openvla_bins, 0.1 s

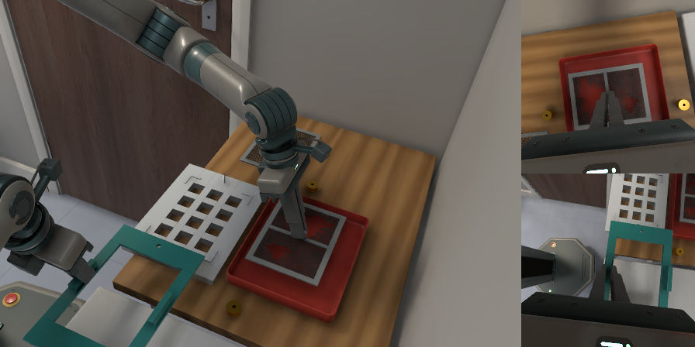R -293 160 798, 8 49 87, 92 31 -25, 11. L 75 109 952, 22 81 55, -40 59 -70, 5. Base. Camera 1515, 6 -75 -66

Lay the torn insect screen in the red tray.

128 128 128 128 128 128 0 128 131 131 128 128 128 0 128 128 128
